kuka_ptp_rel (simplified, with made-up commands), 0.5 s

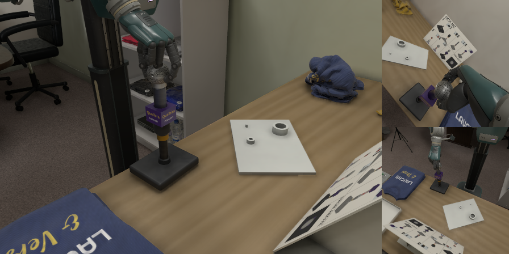R joints 98 89 -96 133 -111 61 -142, 431 -267 272, 0 0 -100, 98 19 0, 42, tips 14 15 124, 23 72 126, 5 72 125, -10 43 56, -22 42 51. Torso joints 759. Camera 884 -741 519, -53 68 -51, 80 61 -1

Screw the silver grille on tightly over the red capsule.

PTP_REL {A1 -0.21, A2 0.10, A3 -0.05, A4 -0.29, A5 -0.01, A6 -0.32, A7 -0.33}
GRIP(26.8)
